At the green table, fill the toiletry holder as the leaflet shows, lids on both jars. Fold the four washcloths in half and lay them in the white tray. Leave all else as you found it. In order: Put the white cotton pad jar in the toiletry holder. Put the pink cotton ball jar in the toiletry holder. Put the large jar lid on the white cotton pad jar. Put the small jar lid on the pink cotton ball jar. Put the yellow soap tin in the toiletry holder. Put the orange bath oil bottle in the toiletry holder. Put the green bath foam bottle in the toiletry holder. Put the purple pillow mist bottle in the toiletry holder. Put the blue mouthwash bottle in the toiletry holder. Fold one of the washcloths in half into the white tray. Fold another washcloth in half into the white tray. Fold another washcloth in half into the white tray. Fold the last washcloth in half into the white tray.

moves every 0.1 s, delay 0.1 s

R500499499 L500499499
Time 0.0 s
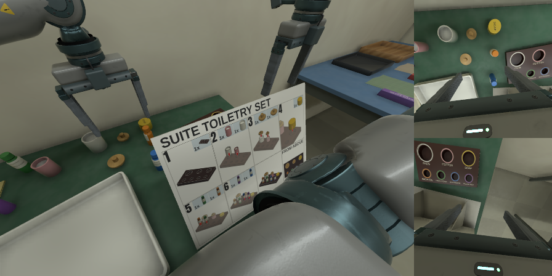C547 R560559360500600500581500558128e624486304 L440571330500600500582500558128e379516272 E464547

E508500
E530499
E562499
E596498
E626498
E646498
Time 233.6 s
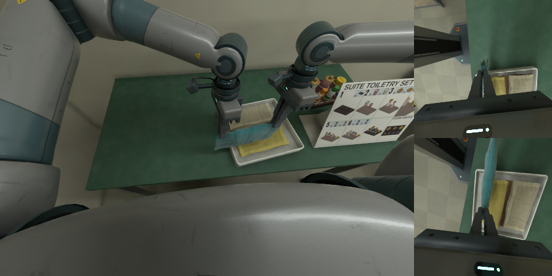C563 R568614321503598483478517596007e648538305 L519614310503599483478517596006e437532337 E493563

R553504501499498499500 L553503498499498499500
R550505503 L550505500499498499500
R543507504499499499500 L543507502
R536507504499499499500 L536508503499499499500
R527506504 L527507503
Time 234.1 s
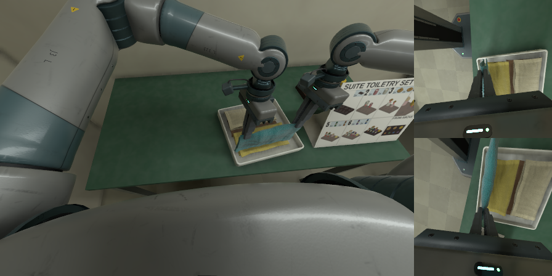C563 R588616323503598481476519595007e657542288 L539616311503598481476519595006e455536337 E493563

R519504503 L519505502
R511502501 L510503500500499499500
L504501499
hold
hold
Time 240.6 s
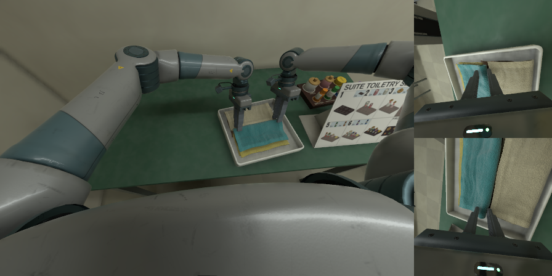C563 R587648351510592461477540589028e635551321 L538648339510592461478540589025e454565335 E493563

R498480502502500501507 L498480503502500501509
R497475502504500501500 L497475502504500501500
R496469501506500502508 L496470501506500501509
R495463501507500502500 L494463501508500502500
R492459501508500502509 L492460500508500502509
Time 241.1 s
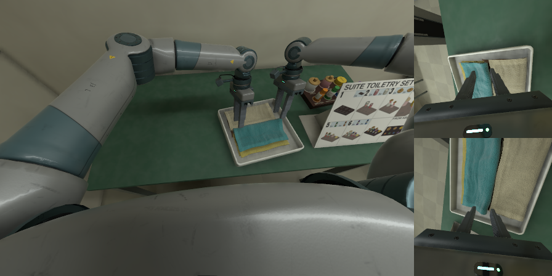C563 R586636352508594468476533591052e638546317 L537636340508595468477533592052e451556337 E493563

R487459501508501502500 L486459501508500502500
R480462501508501502509 L478462502508501502508
R470469501507502502500 L465469503507501502500
R460476501506502501507e488489513 L455476503506502501508
R453482501505502501500e481489520 L446482503505502501500
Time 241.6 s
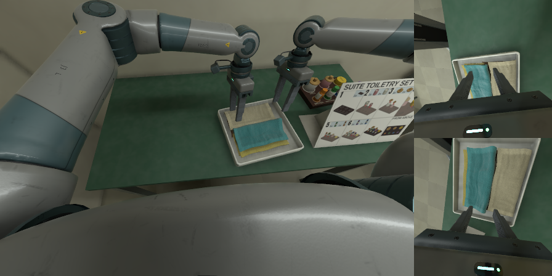C563 R578624353505597478477523595068e639541316 L527624341505597478477523595068e441543338 E493563

R449486500504502501508 L443486503504502501508
R449488500504502501500 L441488503504502501500
R449488500504502501507 L442489503504502501507
R449488501504502501500 L442488503504502501500e450485490
R448488500504502501508 L441488503504502501508
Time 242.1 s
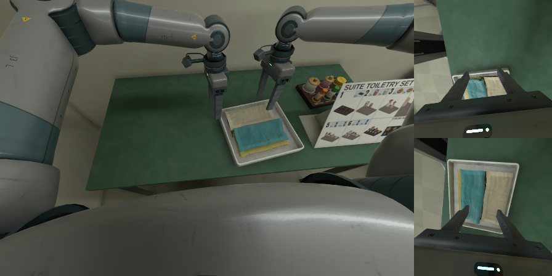C563 R558619354504599483480517596083e629538326 L504619343504599484480516597083e420537336 E493563

R449489500504502501500e467492525 L441488503504502501500
R449488500504502501508e466490524 L440489503504502501507
R449488501505502501500e463491524 L441489503504502501500
R449488500504502501507e462491523 L441489503503503502508
R449489500504502501500e461492522 L441489503503503502500
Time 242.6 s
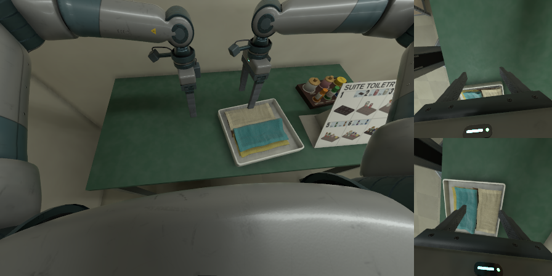C563 R537614355502599489482511598106e616534336 L481614345503599490482510598106e399532328 E493563

R449489500504502501508 L441489503504502502507
R449489501505502501500 L441489503504502501500
R448488501505502501507 L442488503504502501508
R449488500504503501500 L442488503504502501500
R450488500504502501505e457491515 L444488503504502501505
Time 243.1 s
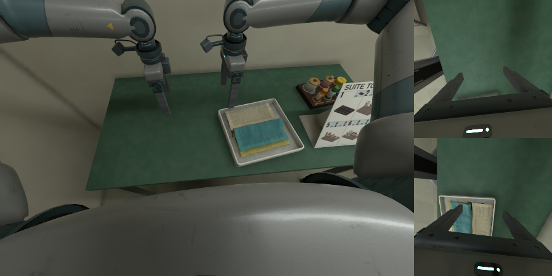C563 R515609355501600496486505599126e599530344 L455609347501600496486504599126e379529317 E493563

R456490500504502501500e461492512 L448490502504502501500
R462491500e466491509 L455491502503502501500
R471493499503501501500e473497507 L466493501
R479494500502501501500e481499505 L476494501502501501500
R488497500e489500503
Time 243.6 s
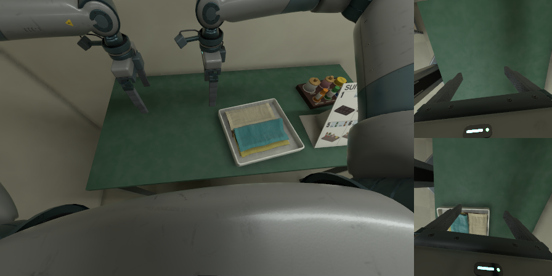C563 R502606356501600499487501599126e586527348 L440607348501600499488501599126e367529306 E493563

L495498499
L499499499
R501499499
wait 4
R502499499 L502499499
L503499499
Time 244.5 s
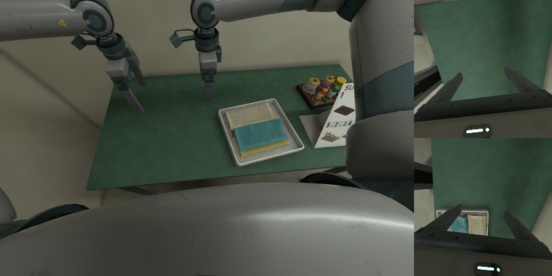C563 R500606356500600500488500599126e584527348 L438606348500600500488500599126e366528305 E493563

hold
hold
hold
hold
R508500498500500500497
R516502498
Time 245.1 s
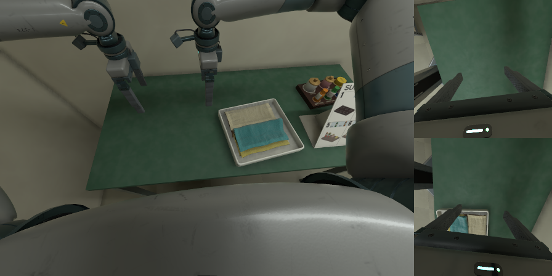C563 R501606356500600500488500599122e585527348 L439606348500600500488500599126e366528305 E493563

R529504497500499500488
R539506496500498500472
R550508496500498500500
R557509495500497500484e553508481
R562510494500497500500e556509477
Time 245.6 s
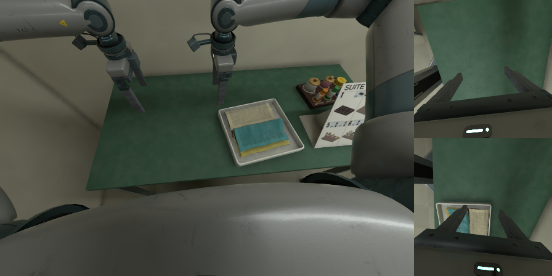C563 R516609355500600500485500599078e600529343 L439606348500600500488500599126e366528305 E493563

R563510494500497500484e557508473
R563510494500497500500e557510470
R563510494500497500484e553512468
R563510495e552511465
R563511494500497499484e550511463
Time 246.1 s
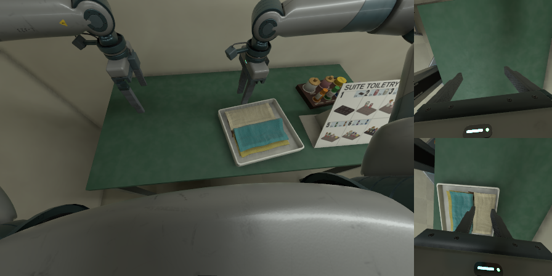C563 R544614353499600500481500598033e623533330 L439606348500600500488500599126e366528305 E493563

R563510495500497499500e549511460
R563510494500497499485e546510458
R562511494500497500500
R560513494500497500494
R553515494
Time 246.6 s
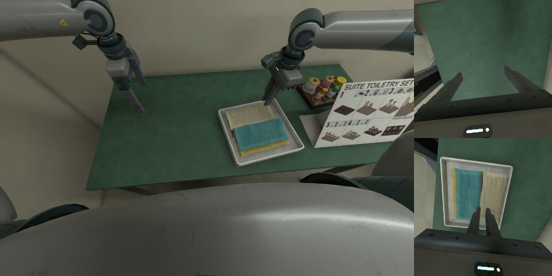C563 R567618351499600500477500597008e643537313 L439606348500600500488500599126e365528305 E493563

R546518493
R536520493500499499500
R530522493
R524524493
R522525493500500499503
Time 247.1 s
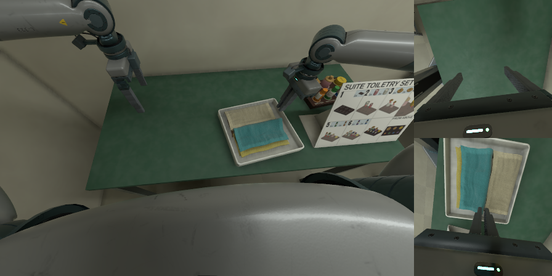C563 R584628349499600500475500597008e651543301 L439606349500600500488500599126e365528306 E493563

R520527492500500500503
R518527492500500500503
R515524492500500500496
R512518494
R507511496
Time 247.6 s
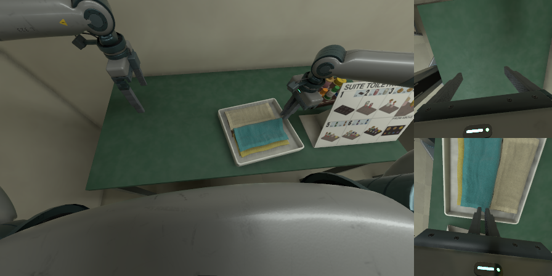C563 R590638346499600499475500597004e654547295 L438606349500600500488500599126e365528306 E493563

hold
hold
hold
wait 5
R498499499e499496504
R497499499
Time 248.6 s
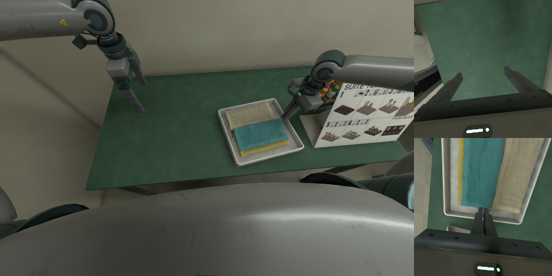C563 R591639346500600499475500597004e655547295 L439606349500600500488500599126e365528306 E493563

hold
hold
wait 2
R500504499
R500510500
R501515501
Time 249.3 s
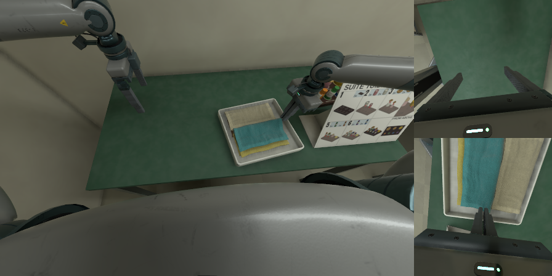C563 R590640346500600500475500597004e654547296 L439606349500600500488500599126e365529306 E493563

R501517502
R500516503
R499515502
R499512502
R499510502
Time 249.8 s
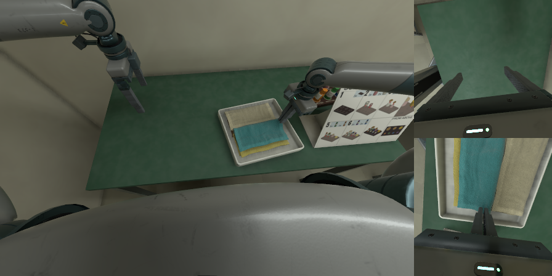C563 R591647347500600499475501597004e653549298 L438606349500600500488500599126e365529306 E493563

R499509503
R499509503
R499509502
R499509502
R499509502
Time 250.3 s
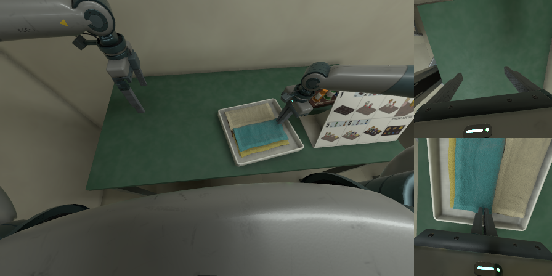C563 R590651349500600499475501597004e652551300 L439606349500600500488500599126e365529306 E493563

R499509502
hold
hold
hold
R499499499
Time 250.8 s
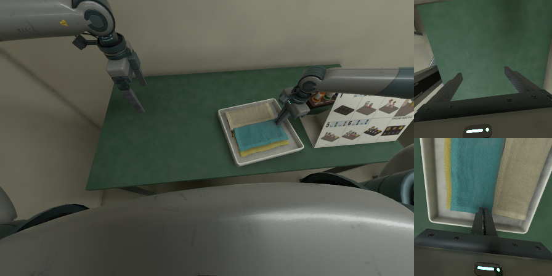C563 R590654349500600499475500597004e651552301 L439606349500600500488500599126e365529306 E493563

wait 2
R499492500
R499484500
R499474500
R499468499
R498464499e503486497
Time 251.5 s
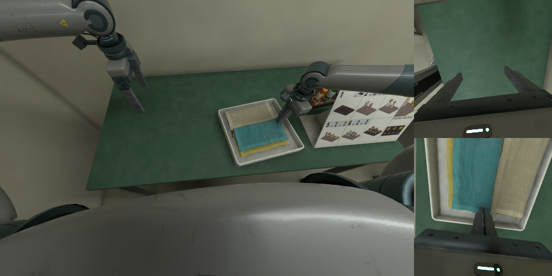C563 R590647350499600500475500597004e652550299 L438606349500600500488500599126e365529306 E493563

R497463500500500500505
R493463500
R487465501500500500517
R475468502500501500500
R462471504500501500518
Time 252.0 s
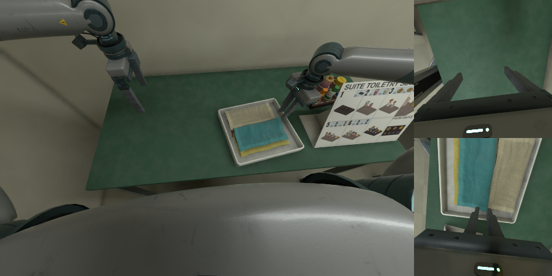C563 R585632351499600500476500597036e652544300 L438606349500600500488500599126e365528306 E493563

R450474506500502500500
R443475507500502499517e467486546
R439475507500502500500e460485549
R438476506500502500517e457483548
R438476506500502500500
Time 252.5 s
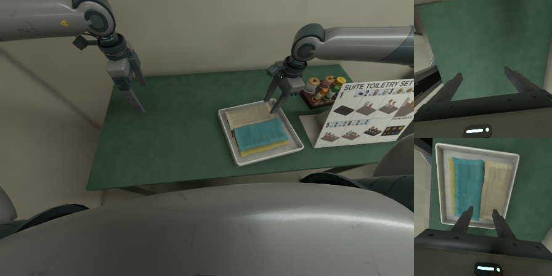C563 R565624353500600500478500598075e640540316 L439607349500600500488500599126e366529306 E493563

R438476507500502500518
R438476507500502500500
R438476507500502501517
R438476507500502501500
R439477506500502501513e447484532
